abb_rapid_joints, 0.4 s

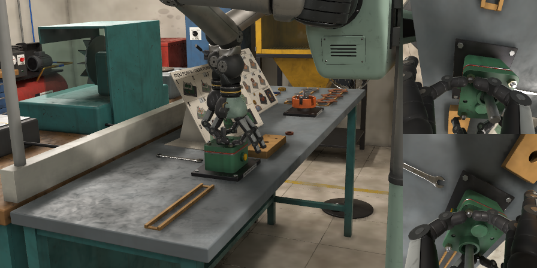R joints 92 26 -110 108 -72 -5 -40, 460 -105 93, 0 -1 -100, -86 -52 0, 7, tips 0 -14 129, 23 90 140, 0 11 130, -23 87 141. L joints 100 5 -119 112 -61 -2 19, 390 -7 92, 1 0 -100, 100 7 1, 7, tips 0 14 129, 23 -86 141, 0 -11 130, -23 -89 139. Torso joints 833. Base. Camera -187 1353 511, 43 -87 -25, -90 -43 -4
T_ROB_R: MoveAbsJ [91.6,26.2,-109.7,108.1,-71.7,-5.0,-40.0], vmax, fine, tool0;
T_ROB_R: g_MoveTo 6.9;
T_ROB_R: Set_thumb [0.0,-13.7,128.8];
T_ROB_R: Set_index [23.0,89.6,139.6];
T_ROB_R: Set_middle [0.0,10.9,130.4];
T_ROB_R: Set_ring [-23.0,87.1,140.7];
T_ROB_L: MoveAbsJ [100.0,4.5,-119.0,111.9,-60.5,-1.7,18.6], vmax, fine, tool0;
T_ROB_L: g_MoveTo 7.3;
T_ROB_L: Set_thumb [0.0,14.2,128.6];
T_ROB_L: Set_index [23.0,-86.5,140.7];
T_ROB_L: Set_middle [0.0,-10.8,129.9];
T_ROB_L: Set_ring [-23.0,-89.3,139.2];
Set_torso [833.4];
Set_base [0.0,0.0,0.0];

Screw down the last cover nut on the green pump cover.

T_ROB_R: MoveAbsJ [91.9,26.2,-110.2,108.1,-71.2,-4.8,-45.2], vmax, fine, tool0;
T_ROB_R: g_MoveTo 4.9;
T_ROB_R: Set_thumb [0.0,-13.8,128.3];
T_ROB_R: Set_index [23.0,88.4,140.4];
T_ROB_R: Set_middle [0.0,10.4,129.9];
T_ROB_R: Set_ring [-23.0,86.5,141.3];
T_ROB_L: MoveAbsJ [99.4,4.6,-118.4,111.6,-61.4,-1.8,23.2], vmax, fine, tool0;
T_ROB_L: g_MoveTo 0.0;
T_ROB_L: Set_thumb [0.0,13.5,128.2];
T_ROB_L: Set_index [23.0,-85.2,141.5];
T_ROB_L: Set_middle [0.0,-8.9,129.0];
T_ROB_L: Set_ring [-23.0,-87.9,139.6];
Set_base [-0.1,0.0,0.0];
